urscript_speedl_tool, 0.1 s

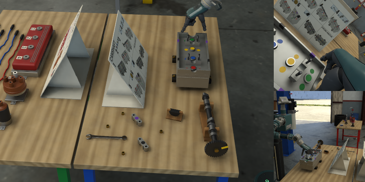R 282 1138 1841, 0 100 0, -99 0 -11, 69, tips 15 -11 123, 16 102 125, 6 44 78, -10 40 66, -22 39 60. Base. Camera 1308, 0 64 77, 100 0 0

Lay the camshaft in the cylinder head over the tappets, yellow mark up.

speedl(in_tool([0.000, 0.000, 0.000, 0.00, 0.00, 0.00]), a=5)
rq_move(71)
set_thumb([0.000, 0.000, 0.000])
set_index([0.000, 0.000, 0.000])
set_middle([0.000, 0.000, 0.000])
set_ring([0.000, 0.000, 0.000])
set_little([0.000, 0.000, 0.000])
set_base([0.000, 0.000, 0.00])
